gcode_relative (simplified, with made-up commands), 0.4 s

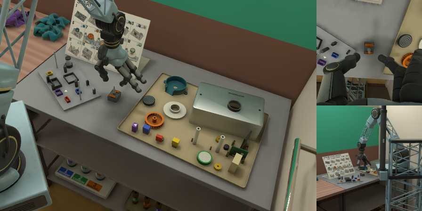R 531 355 960, 2 -2 -100, 69 -72 3, 51, tips 0 -38 176, 30 122 159, 0 36 178, -30 124 157. Base. Camera 196 -561 1823, 37 59 -72, 89 -44 9

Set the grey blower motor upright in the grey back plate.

G91 G1 X-0.4 Y-2.1 Z-39.9 A-0.3 B0.1 C-0.9 S50.5
